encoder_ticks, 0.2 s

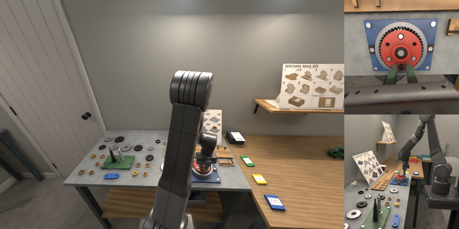R joints 29 32 109 0 40 -27, 354 -241 924, 0 0 -100, -5 -100 0, 21. Torso joints 484. Base. Camera -79 -9 1552, 87 -8 -48, -9 -100 0
2383,2407,3286,2049,2499,1745,21,484,0,0,2048

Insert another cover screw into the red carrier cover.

2386,2389,3268,2049,2534,1742,26,484,0,0,2048
